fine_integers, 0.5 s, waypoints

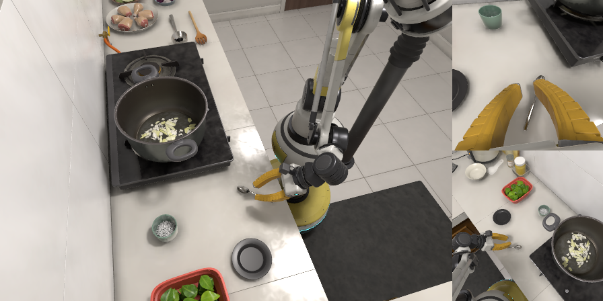R 360 273 914, 66 -27 -70, -18 -96 21, 22. Camera 573 680 1782, -15 -56 -82, -97 26 0
36018,27284,91366,26744,-1257,10540,2250

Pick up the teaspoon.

35760,26325,87166,24821,-6992,12876,2200
